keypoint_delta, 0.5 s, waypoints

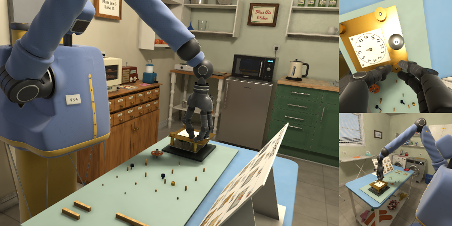R 135 367 1030, 0 100 -1, 70 0 -72, 14, tips 0 -20 176, 15 16 178, -15 16 178. Base. Camera 472, 2 26 96, 100 -8 0

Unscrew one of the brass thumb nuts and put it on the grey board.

R503498500523499523470499478t500495500i500507500m500508500 B500500500
